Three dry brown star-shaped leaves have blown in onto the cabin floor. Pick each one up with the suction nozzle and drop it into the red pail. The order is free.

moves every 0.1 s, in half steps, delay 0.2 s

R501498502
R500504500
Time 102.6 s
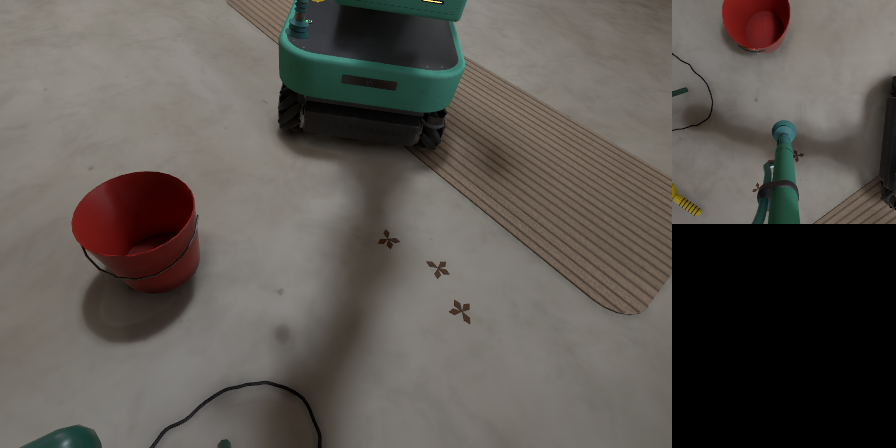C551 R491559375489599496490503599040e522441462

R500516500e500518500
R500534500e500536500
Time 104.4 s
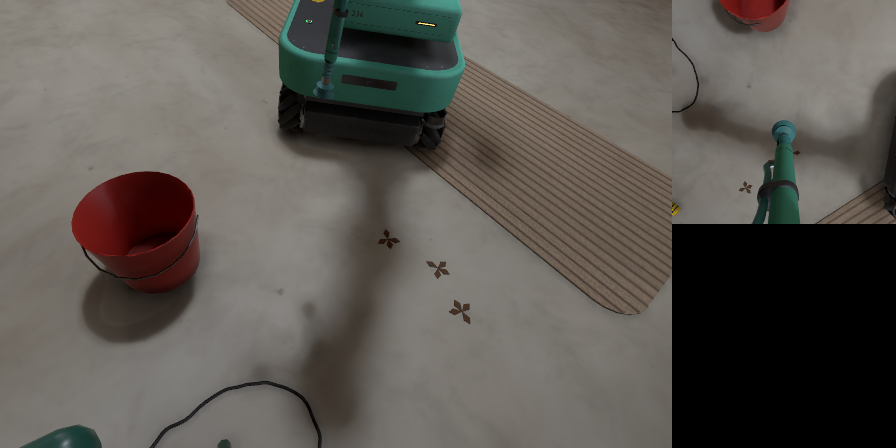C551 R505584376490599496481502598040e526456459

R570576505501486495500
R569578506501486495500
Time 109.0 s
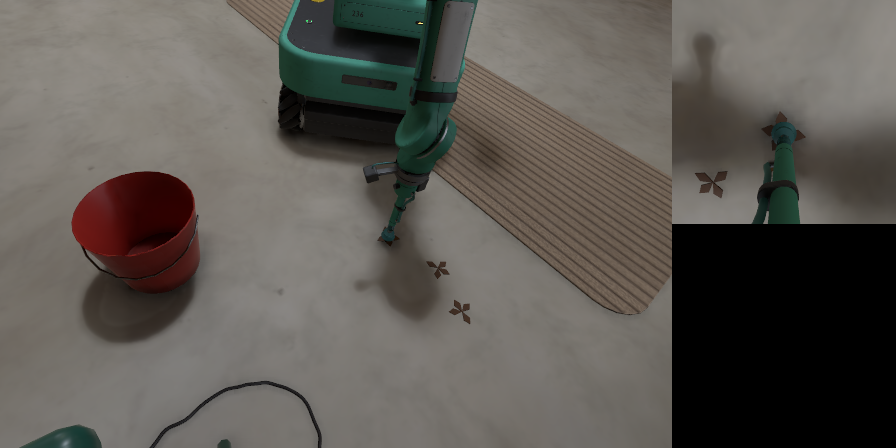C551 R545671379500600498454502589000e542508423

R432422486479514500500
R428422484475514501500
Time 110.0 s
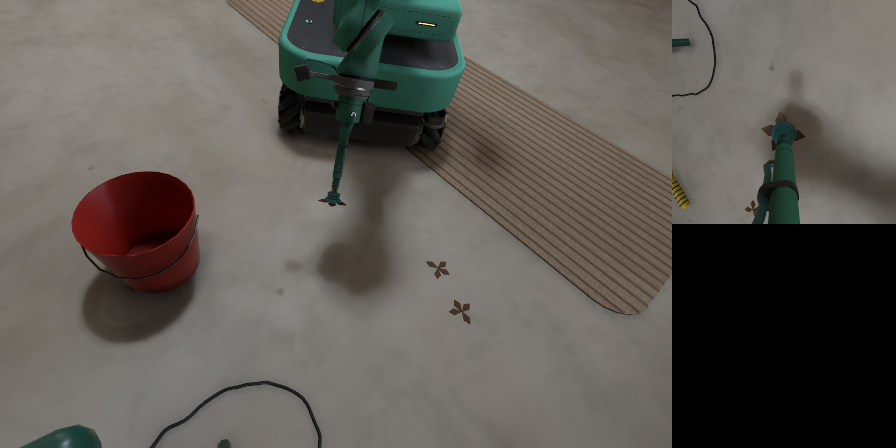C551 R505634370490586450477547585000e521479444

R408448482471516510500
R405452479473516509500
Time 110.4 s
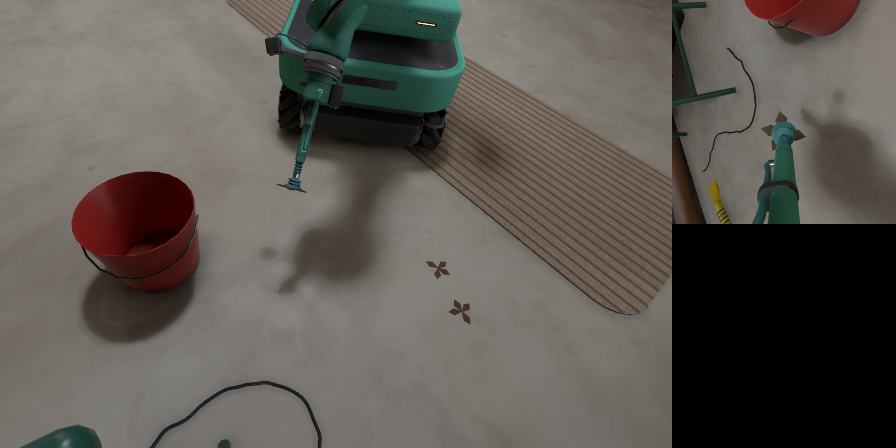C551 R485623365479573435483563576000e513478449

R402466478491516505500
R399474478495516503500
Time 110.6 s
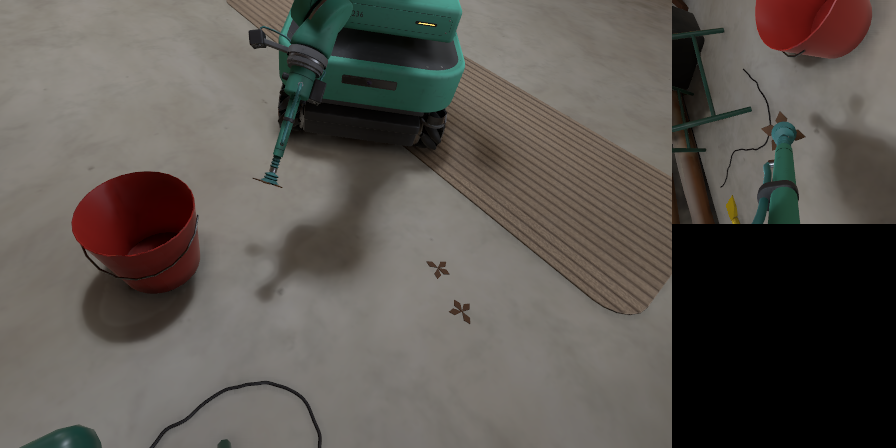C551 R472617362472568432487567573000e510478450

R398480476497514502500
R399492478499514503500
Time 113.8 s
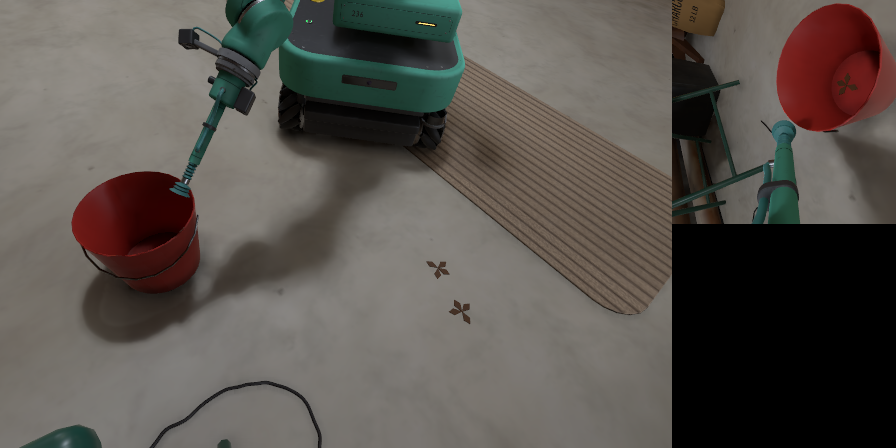C551 R451615352465565433491570571040e501483448

R611504507502484499500
R610510506502484499500
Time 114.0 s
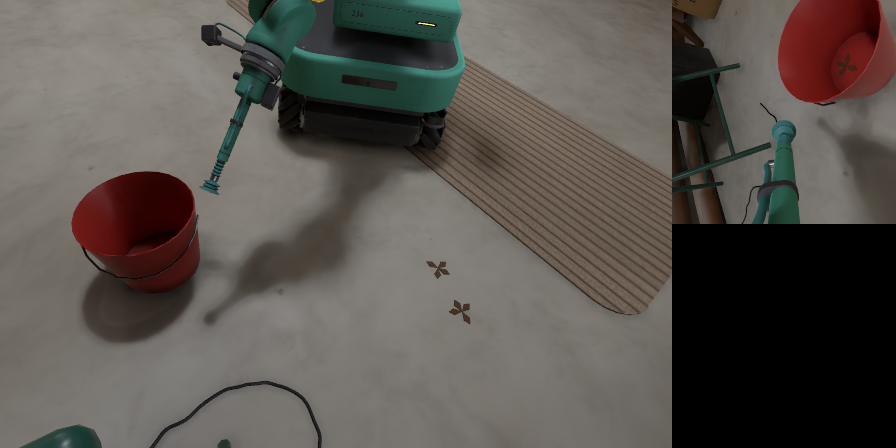C551 R467615354470566431486568572040e507480449

R610518506502482496500
R610520506503480498500
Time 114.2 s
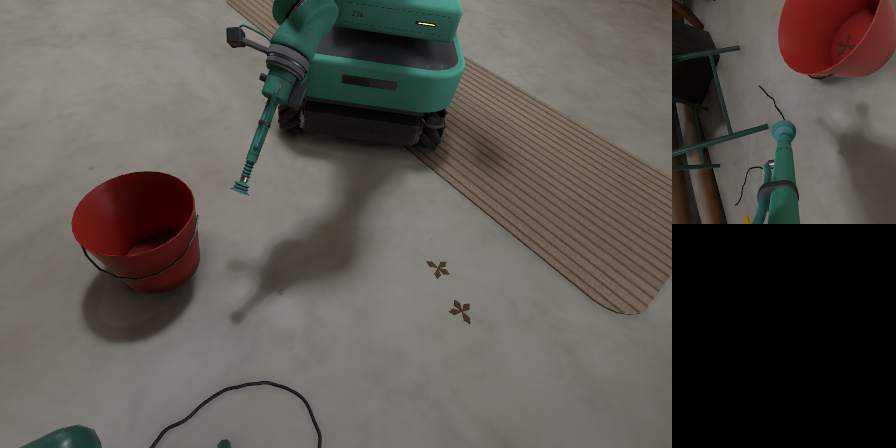C551 R479617354474567430482568571040e512479448

R609528508510482497500
R607528505518482494500
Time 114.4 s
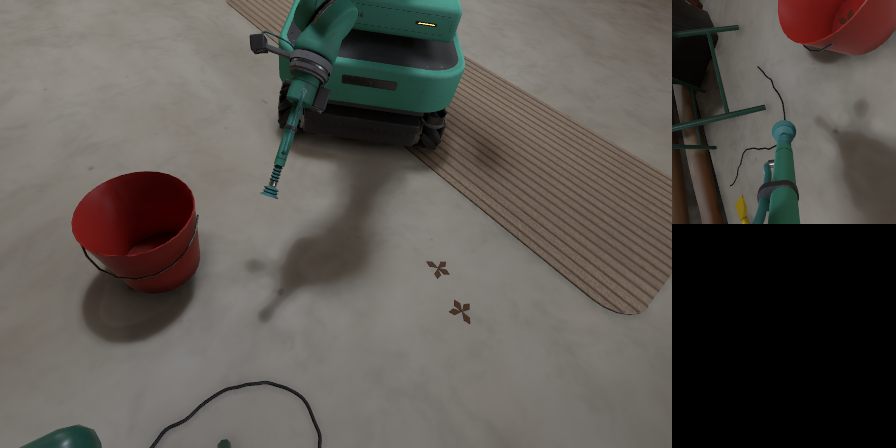C551 R491620355479568430478566571040e516479447

R605530506524480493500
R604534507528480493500
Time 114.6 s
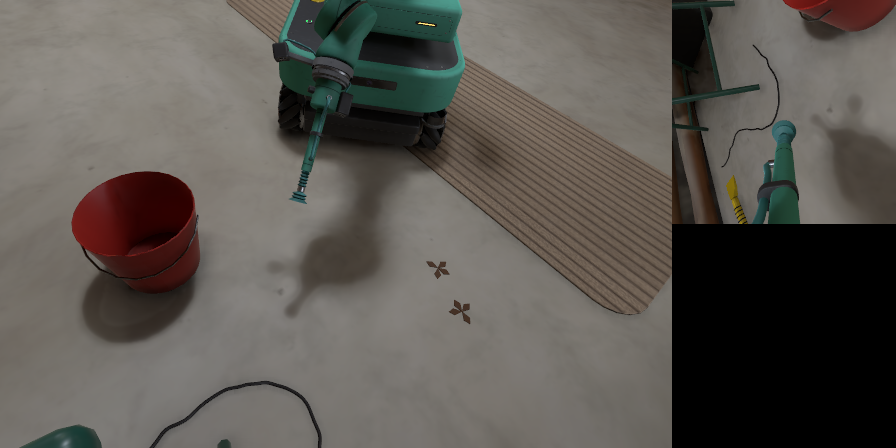C551 R502623356485574434474562575040e521479446

R604536507531482494500
R600534504534482494500
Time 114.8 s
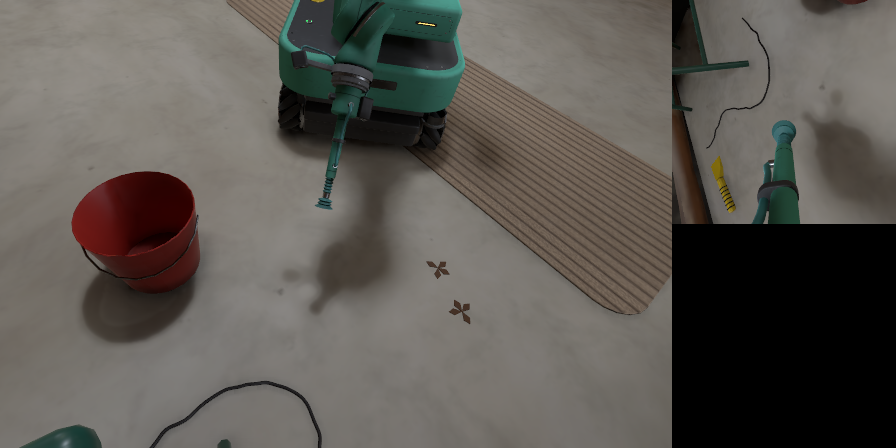C551 R513627357491581442470554579040e525479444

R594534506534482494500
R591534505532482495500
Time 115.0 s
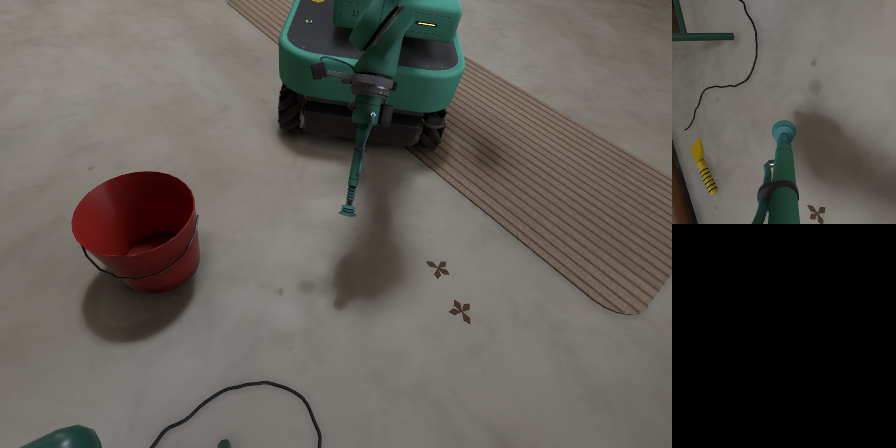C551 R522630357495586449467546582040e530480442

R594536506531484498500
R600538504532482500500
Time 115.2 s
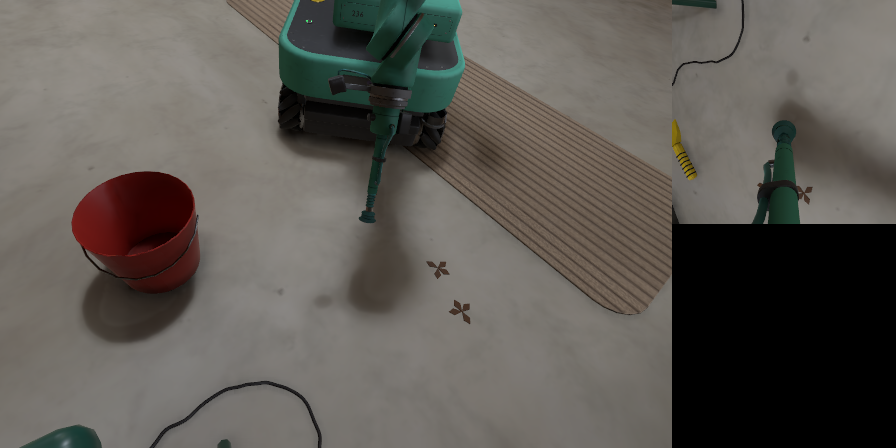C551 R533635358499593462461535585040e533482439

R600540504533480501500
R601544506533482501500
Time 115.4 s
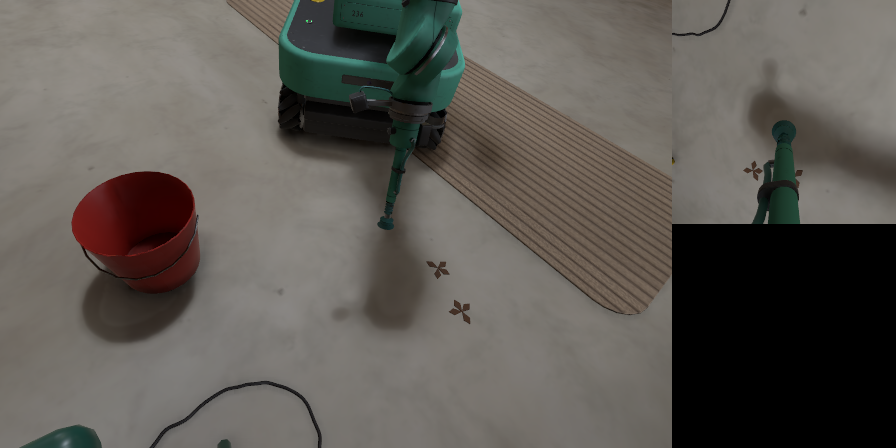C551 R544640358501596474455524586040e539486435

R599546507531482501500
R597548508526482501500
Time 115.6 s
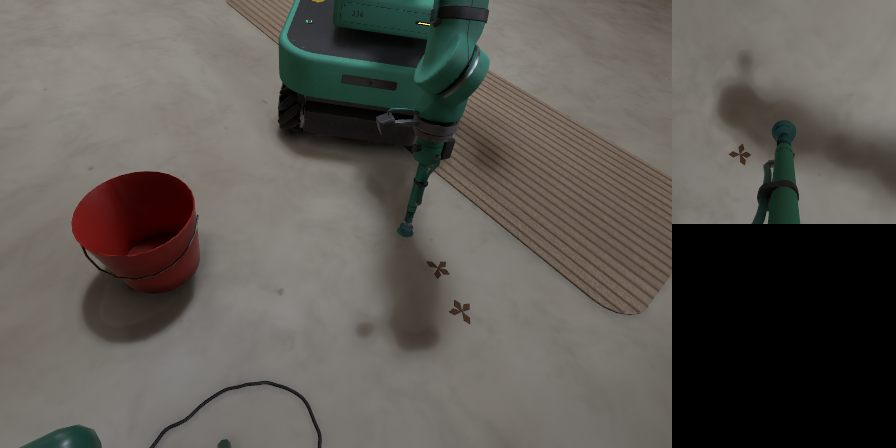C551 R552643359501599483450515585040e545492430

R589544506520484502500
R575540505513486502500
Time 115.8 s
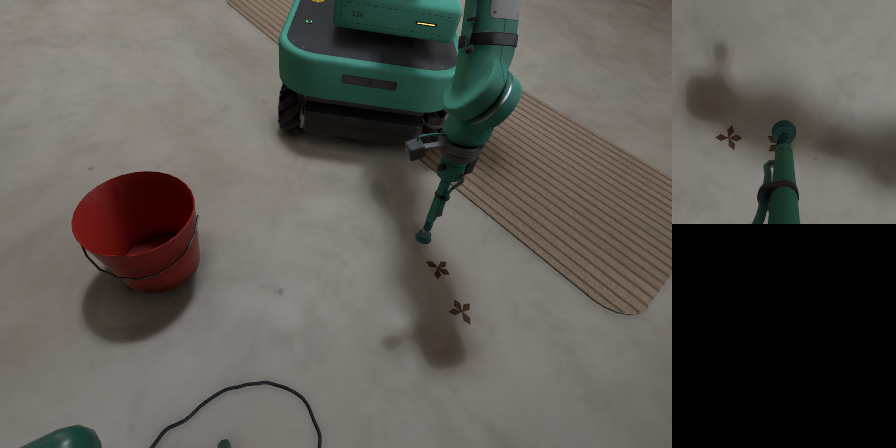C551 R563649360501600493444506583040e551499427

R553532504506490499500
R532526502502494499500
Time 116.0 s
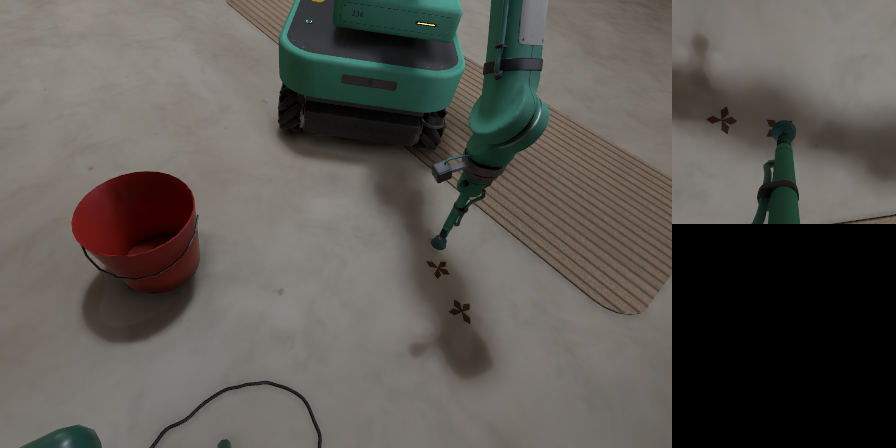C551 R573654361499600500439500579040e557506425

R513512499
R504502500
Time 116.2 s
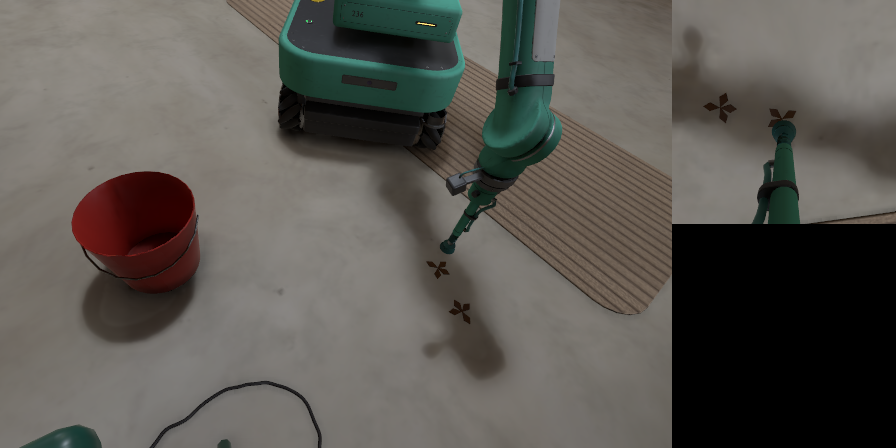C551 R576657361499600500438499578040e559509424

hold
hold
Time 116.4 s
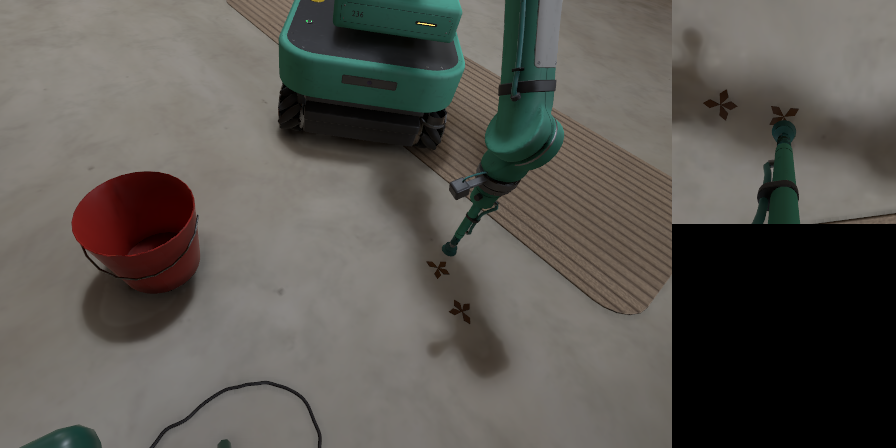C551 R576657361500600500438500578040e559510424

R500534500
R501570502
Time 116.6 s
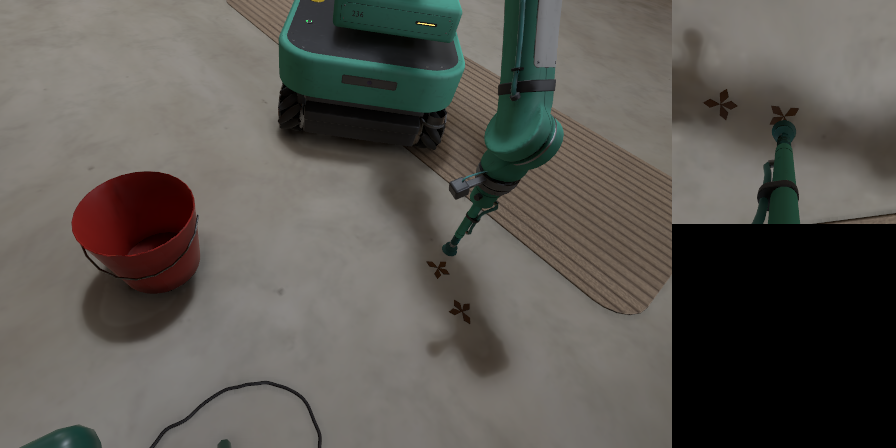C551 R576657361500600500438500578040e559510424

R499582505
R501566497
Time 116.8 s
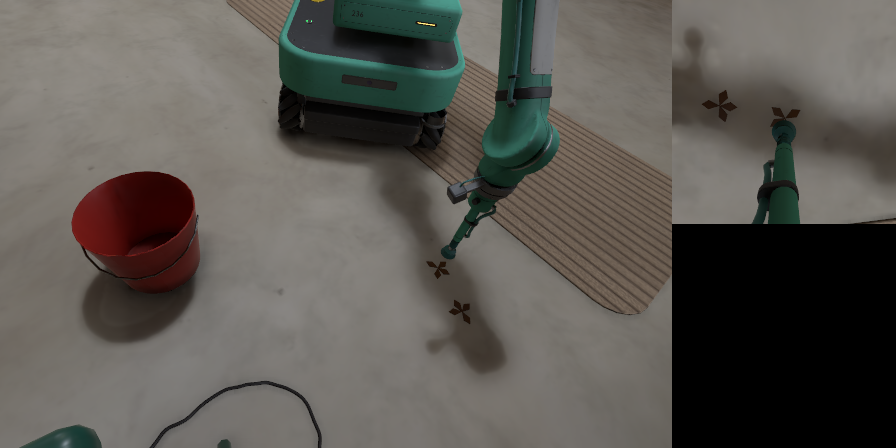C551 R576665361500600501438499578040e560516422

R500550500
R500532500
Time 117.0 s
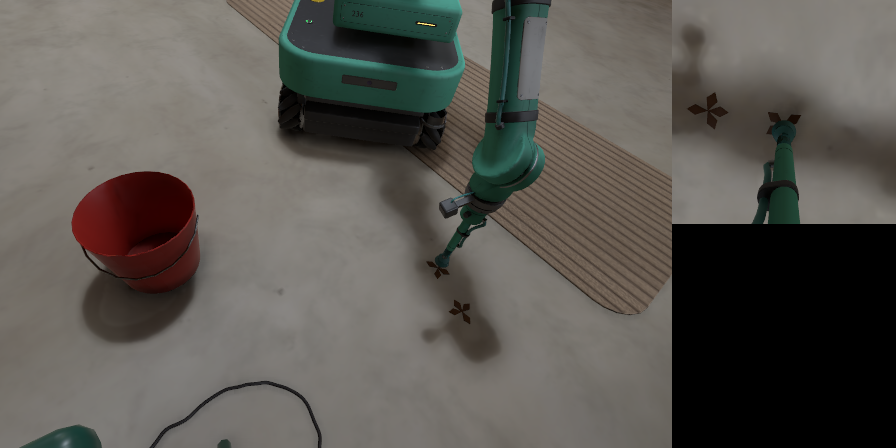C551 R576673361500600501438499578040e560523421

hold
R500504500
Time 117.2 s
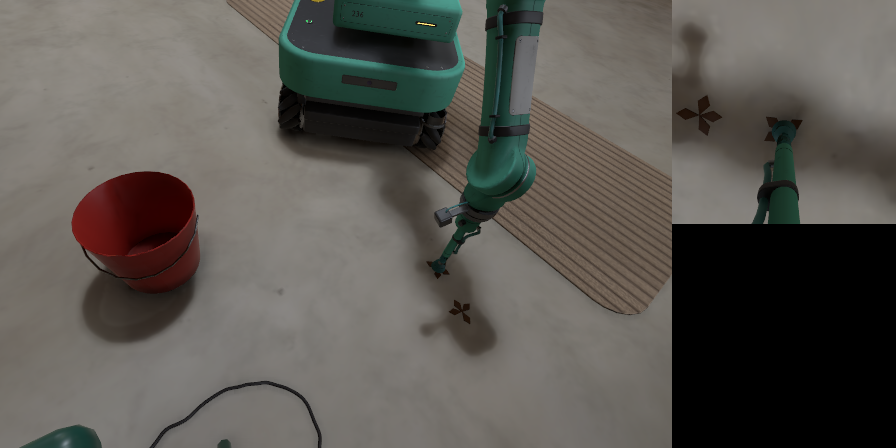C551 R576677361500600500438500578040e560526421

hold
R501500502500498500460
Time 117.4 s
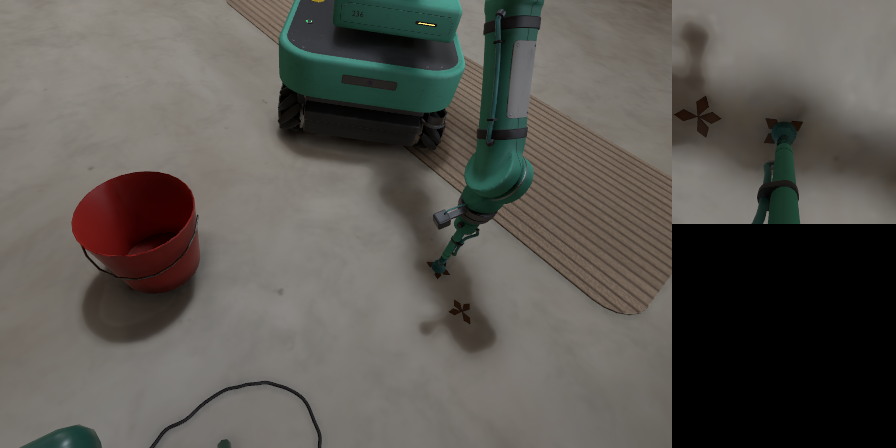C551 R576677361500600500438500578040e560526421

hold
hold
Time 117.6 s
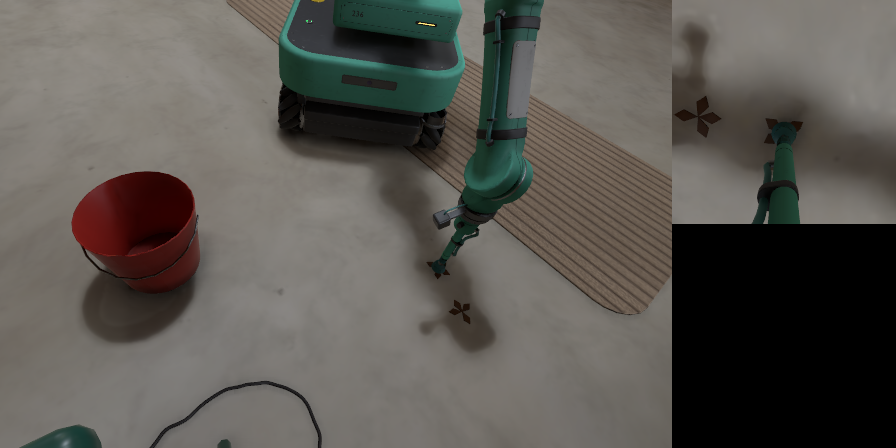C551 R576677361500600500438500578040e560526421

hold
hold
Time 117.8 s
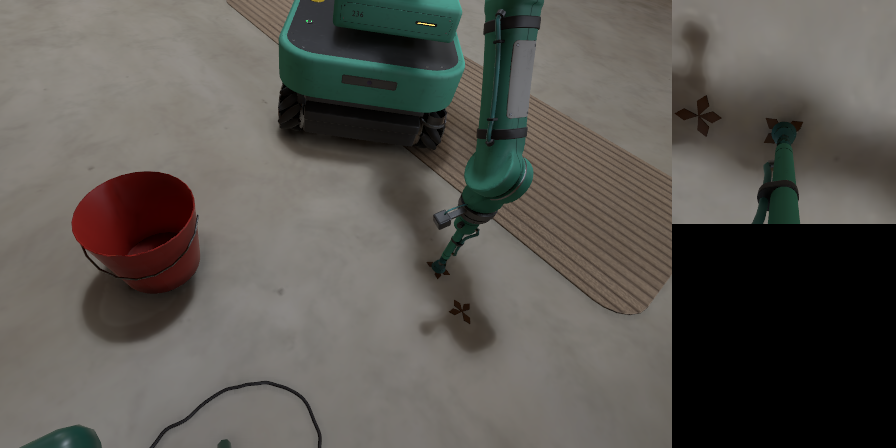C551 R576677361500600500437500578000e560526421

hold
R498500501
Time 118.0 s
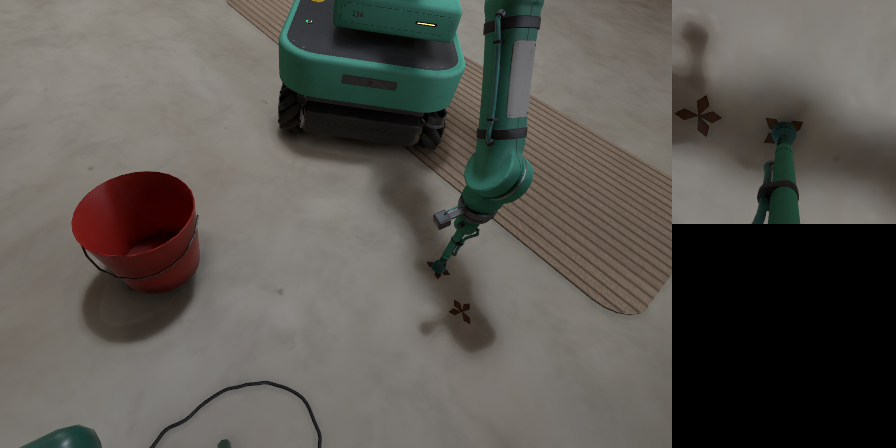C551 R576677361500600500437500578000e560526421

hold
hold
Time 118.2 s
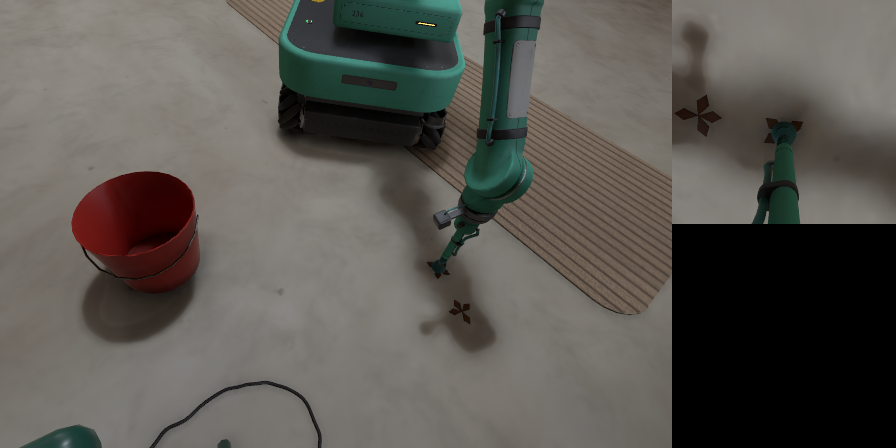C551 R576677361500600500437500578000e560527421

R498484501500502500500
R491466501
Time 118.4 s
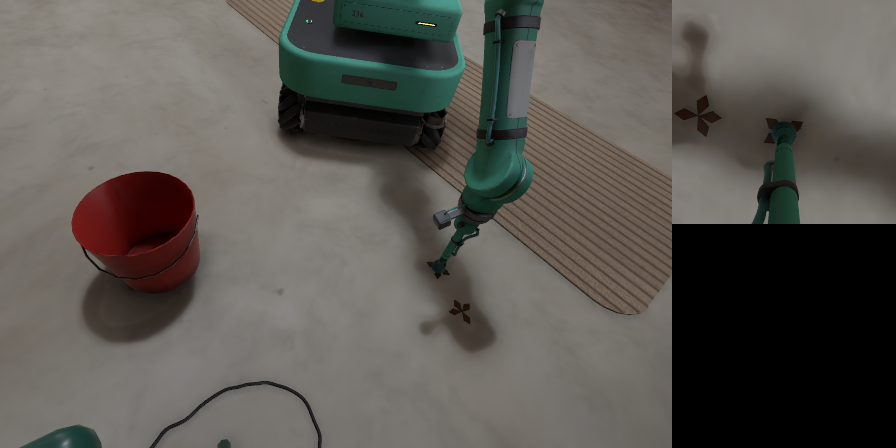C551 R576677361500600500437500578000e560527421

R477442497495504499500
R461428500489506497500
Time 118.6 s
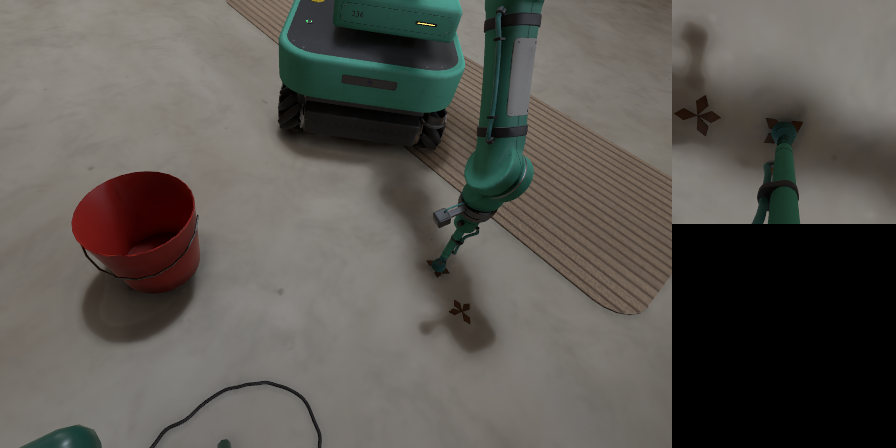C551 R575674361500600499438500578000e560523421

R448422498484510496500
R439426499482512497500
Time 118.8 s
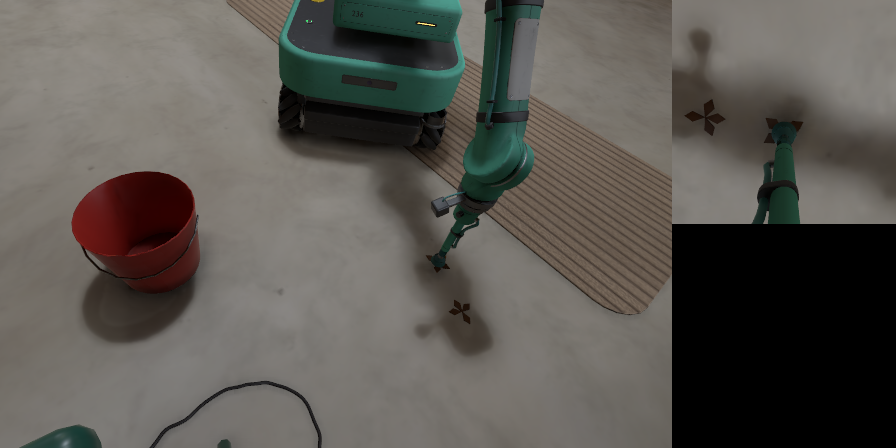C551 R571666361501600495440505580000e557514423

R432430498477512497500
R425432498473514497500
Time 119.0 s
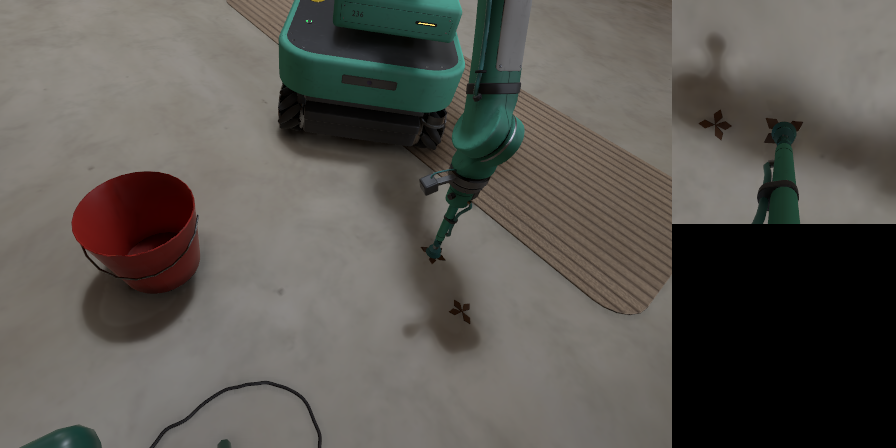C551 R563656360503599485444514582000e552505426

R418436499470516497500
R416440498468516498500
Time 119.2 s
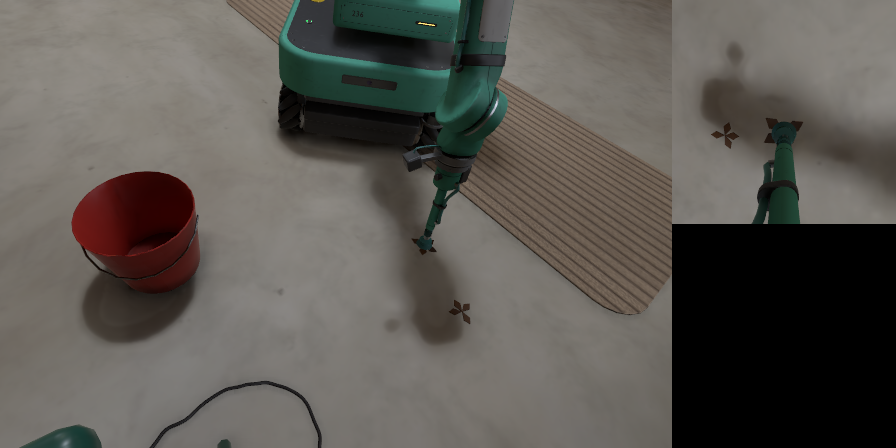C551 R556651360503597478448521583000e547496430

R413444497467516499500
R411446499468516500500
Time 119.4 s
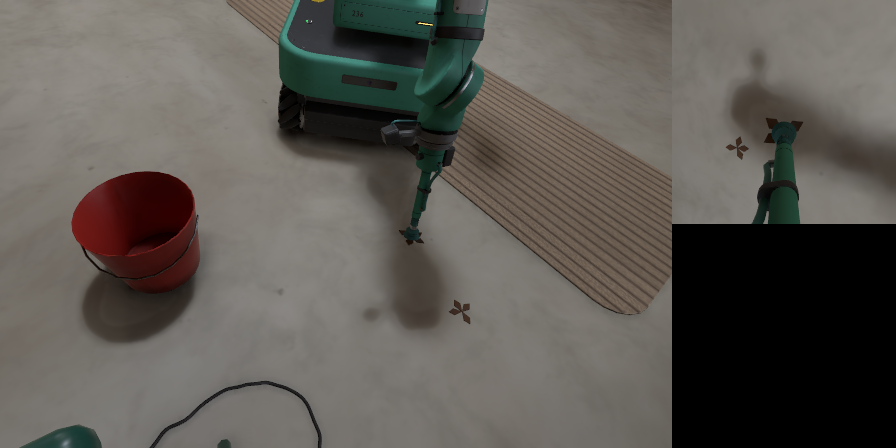C551 R547644360503594466454531583000e541489434

R406450497466516501500
R403452496466518501500
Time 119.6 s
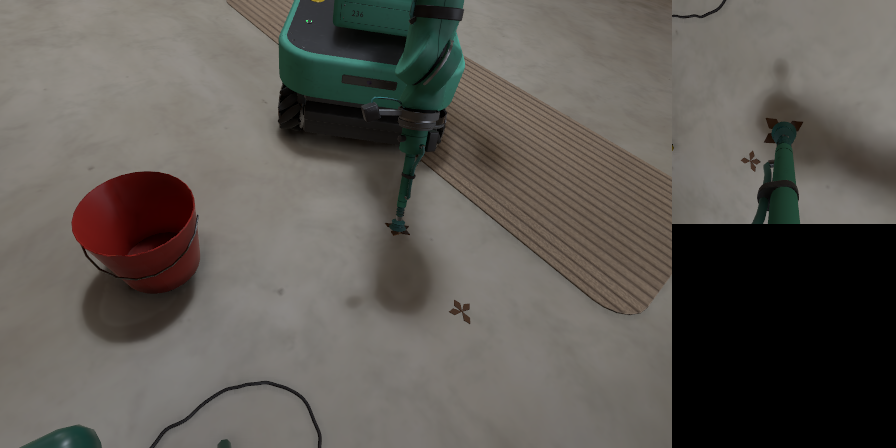C551 R538639360501589455459541581000e537485438

R400454498467518503500
R400456498471520505500
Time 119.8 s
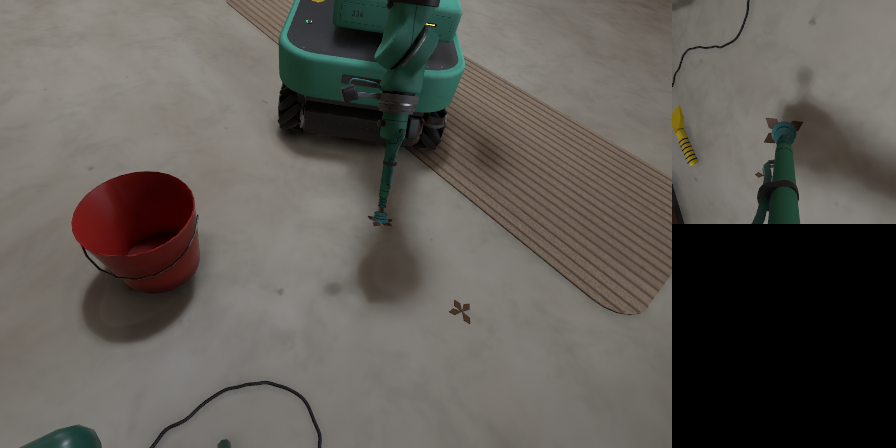C551 R525632359497581442465554577000e532483442

R400460498474520506500
R400462498478520506500
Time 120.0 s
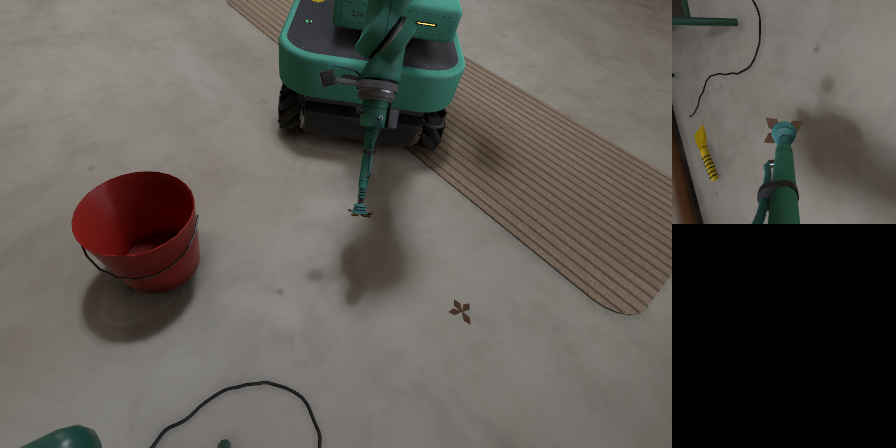C551 R517629359493576436468559574000e527482445

R397464498484518505500
R397470498492518502500
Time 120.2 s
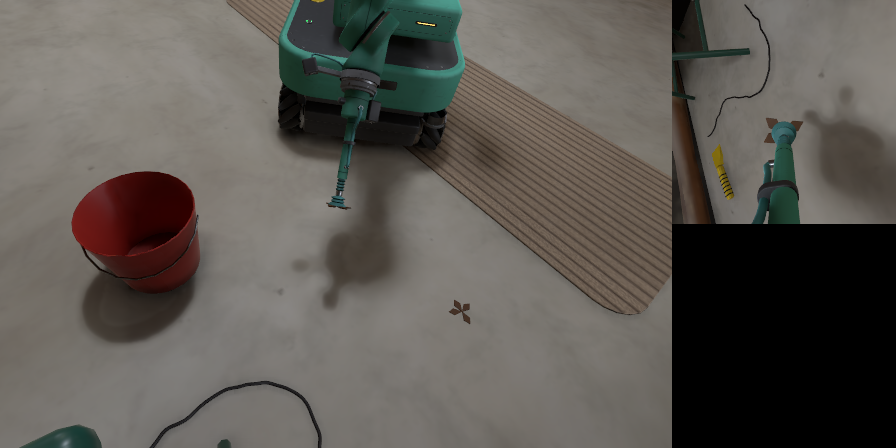C551 R503624359485569429474566570000e522481447

R396474496497520502500
R394476497498520501500
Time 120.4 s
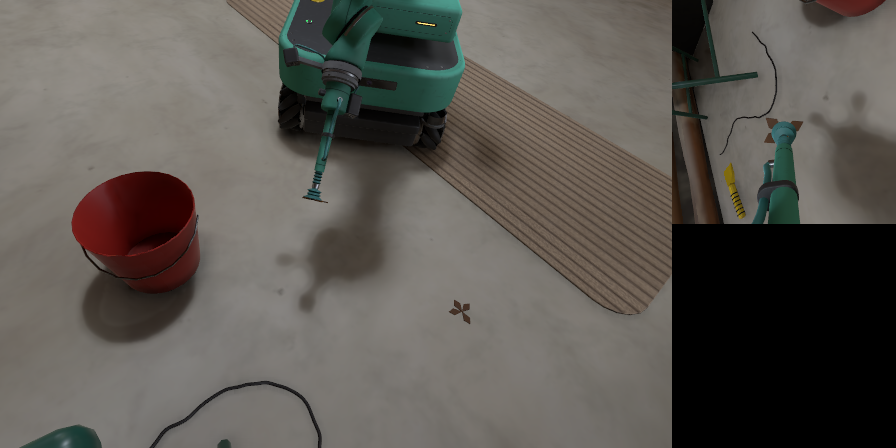C551 R491621358481568429478568570000e518481448

R394480497498518501500
R392482498498518501500
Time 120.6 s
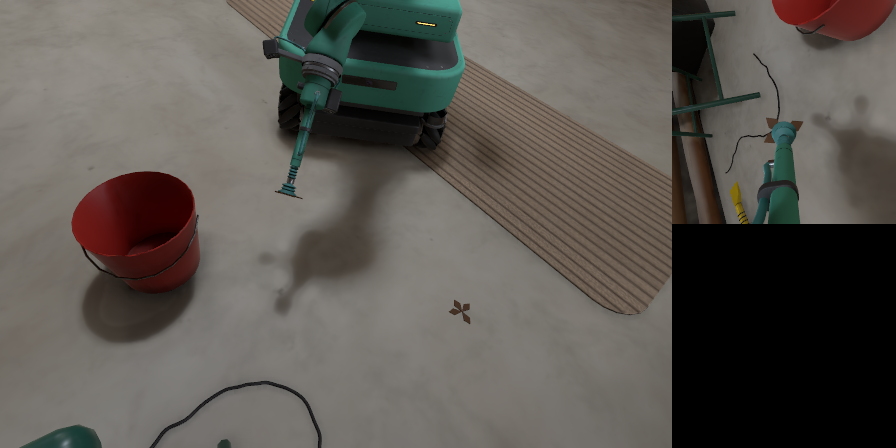C551 R483619358477567430482568571000e513480449

R392490498499518503500
R392494498498516504500
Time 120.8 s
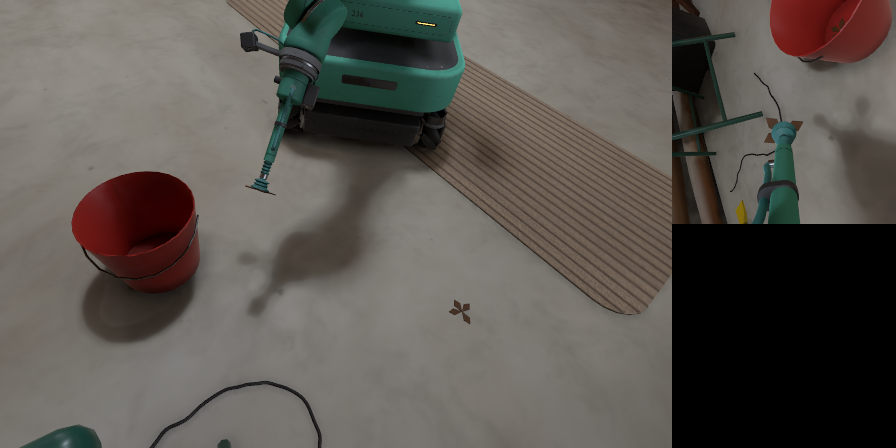C551 R471617357472567431486568572000e509480450

R392500498497516502500
R392508498497516502500
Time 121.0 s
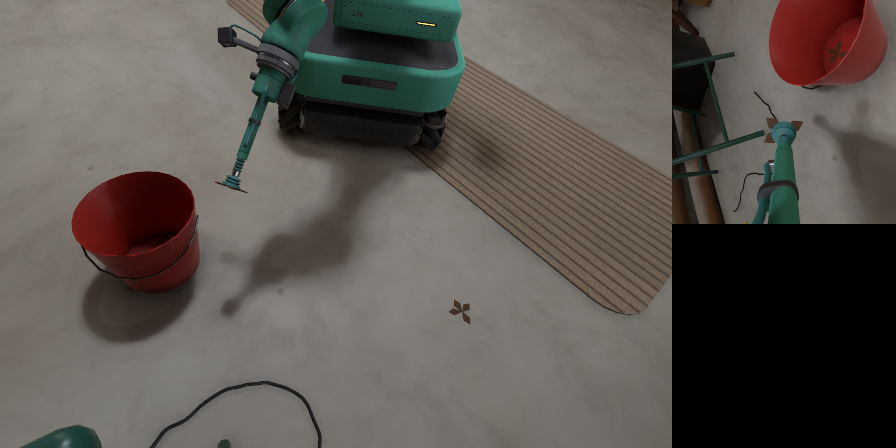C551 R459617357468566432490569572000e504482450

R395518499499516503500
R397526498498516504500
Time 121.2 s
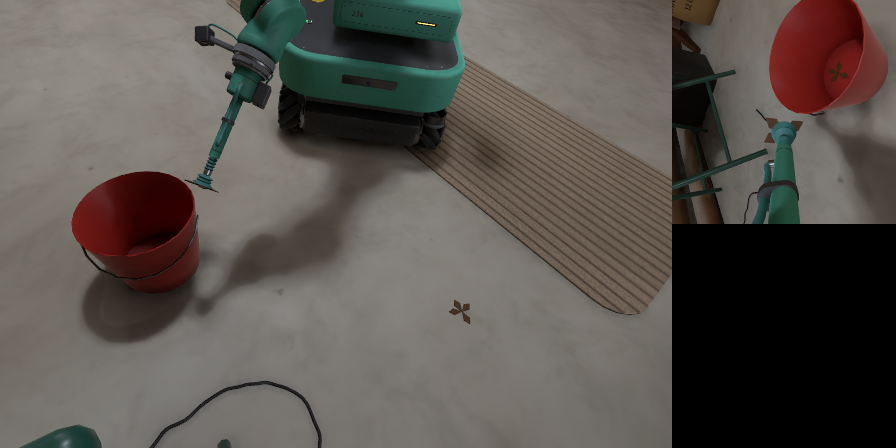C551 R444619356463565434495570572000e499485450

R402538499497514502500
R409550500497512502500
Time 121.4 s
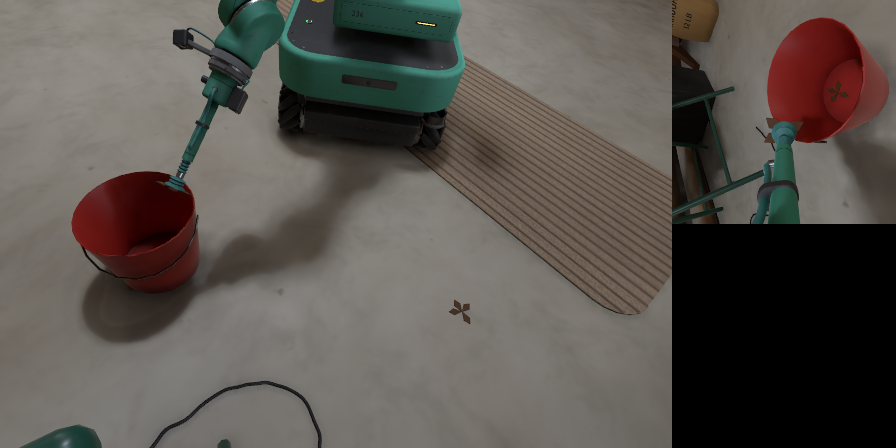C551 R433622356459565436498570571000e494490449

R423556499498510504500
R442558499498508504500
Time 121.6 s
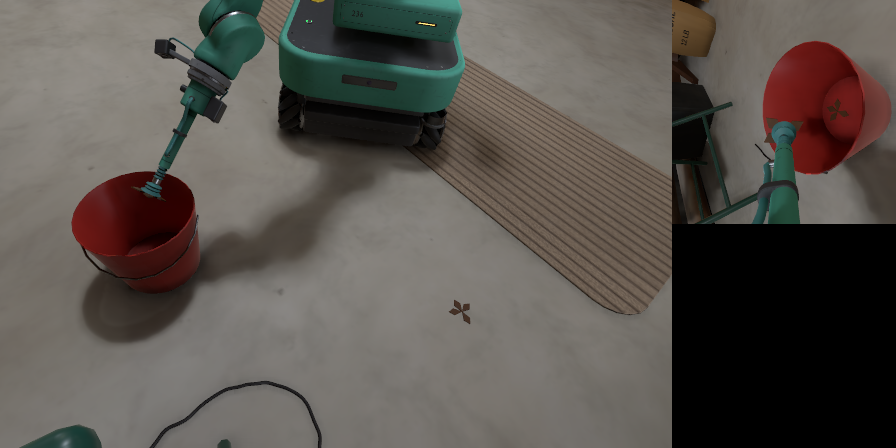C551 R426626356457564437500570571000e489497447

R463550501
R479534500498504501500
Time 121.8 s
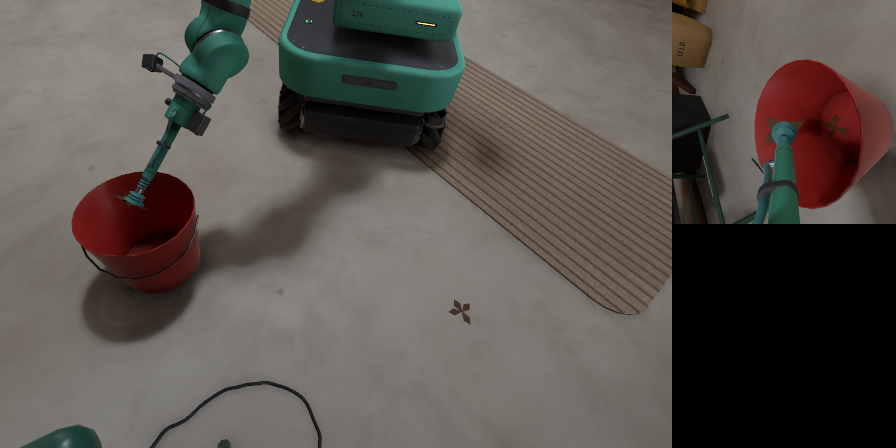C551 R418635355454563438502571570000e485504445

R490518499
hold
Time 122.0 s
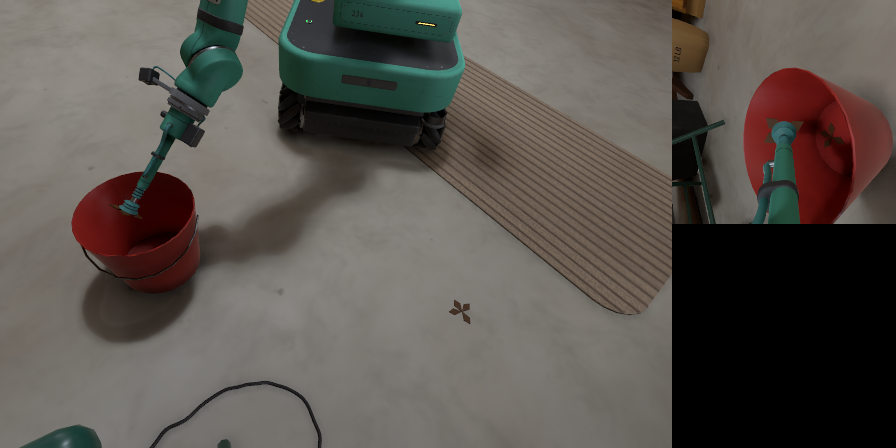C551 R416638355454563438503571570000e483508445

hold
hold
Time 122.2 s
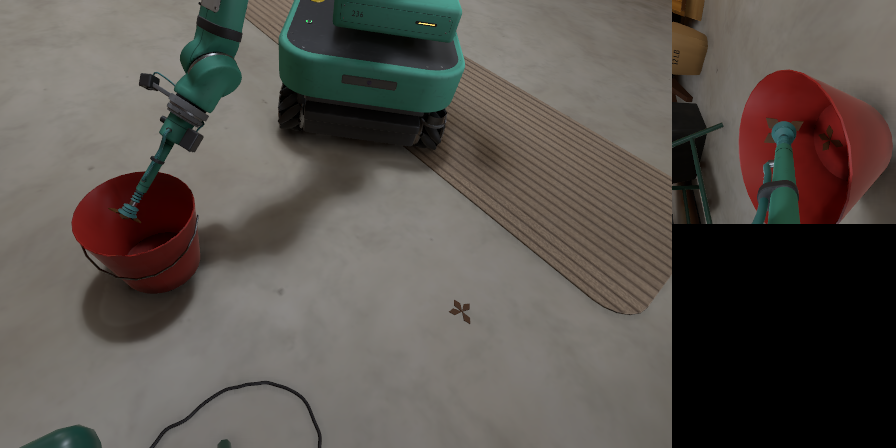C551 R416639355453563438503571570000e483509444

hold
R500498500500500500530
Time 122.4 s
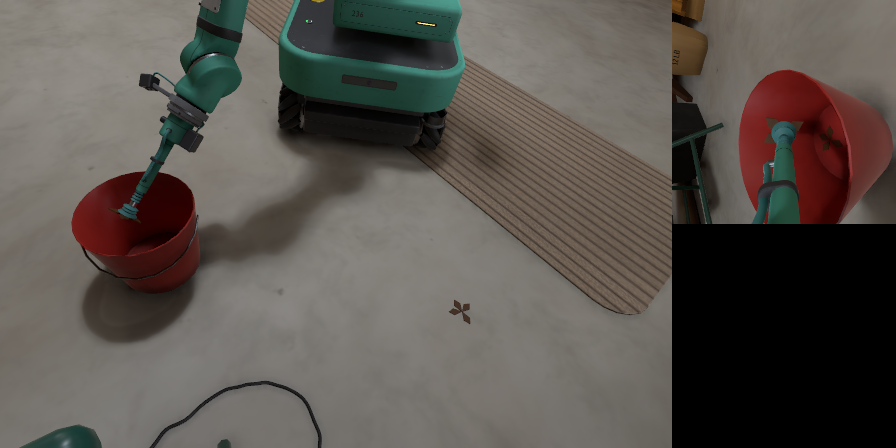C551 R416639355453563438503571570000e483509444

hold
hold
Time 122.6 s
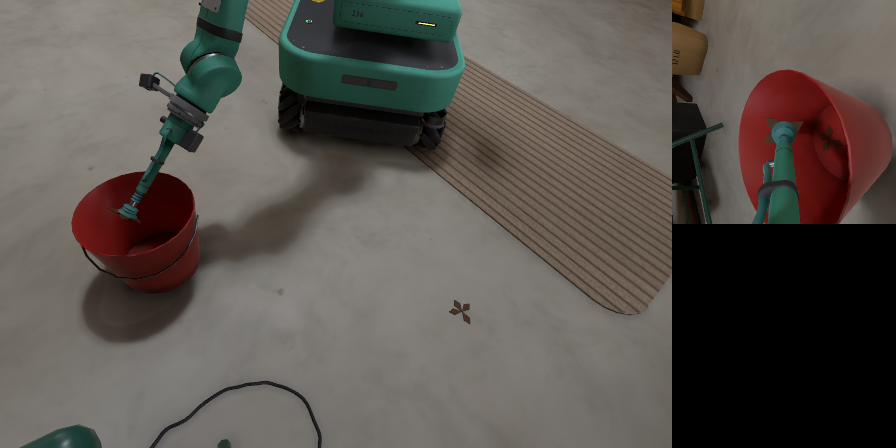C551 R416639355453563438503571570000e483509444

hold
hold
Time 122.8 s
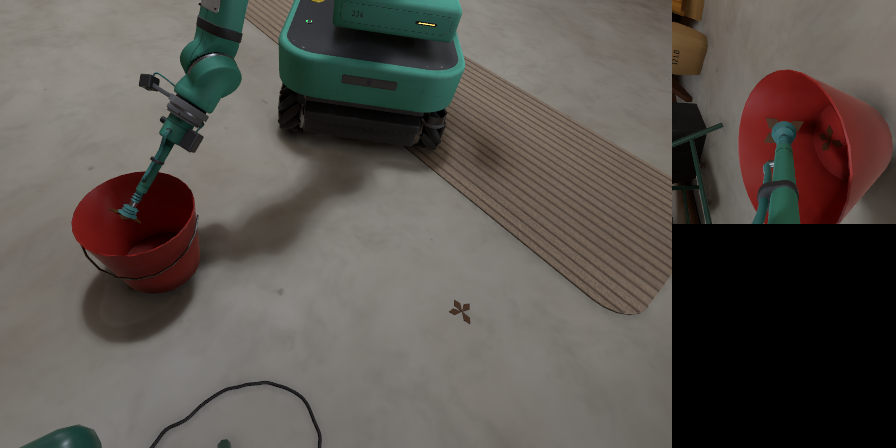C551 R416639355453563438503571570040e483509444

hold
R503492501
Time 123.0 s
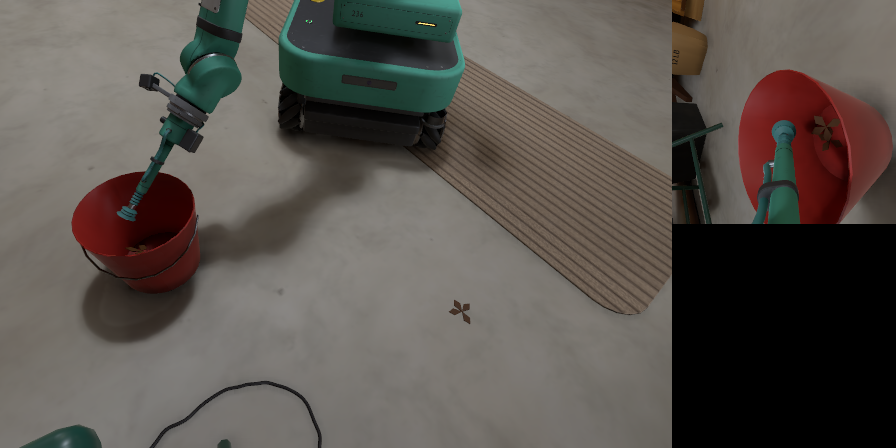C551 R416639355453563438503571570040e483509444

R512476500500498500500
R524458498500496500500
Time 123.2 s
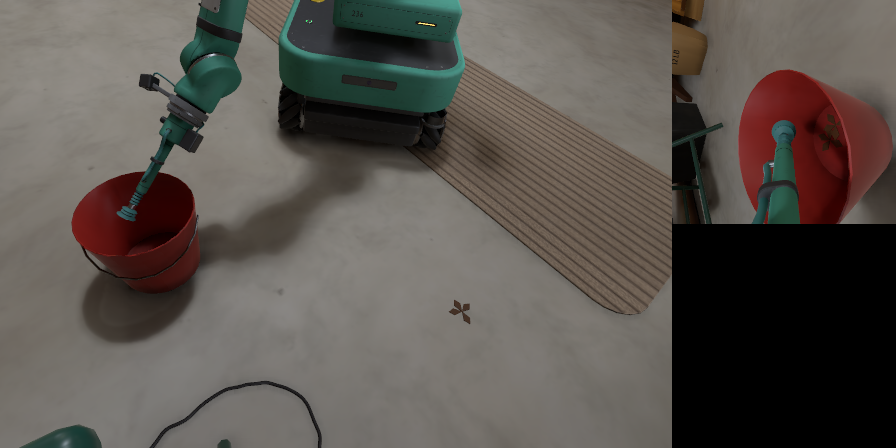C551 R416638355453563438503571570040e483509444

R547438493502494499500
R569430492502492499500
